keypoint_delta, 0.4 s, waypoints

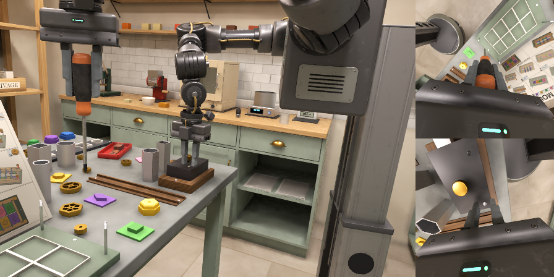R -35 300 908, 0 100 0, 89 0 -45, 24. L -205 60 524, 0 100 0, -99 0 -16, 29. Base. Camera 388, 2 24 97, 100 -7 0

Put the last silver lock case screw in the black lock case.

R496457512497500493502500507 L500499500529500504472500495 B500500500
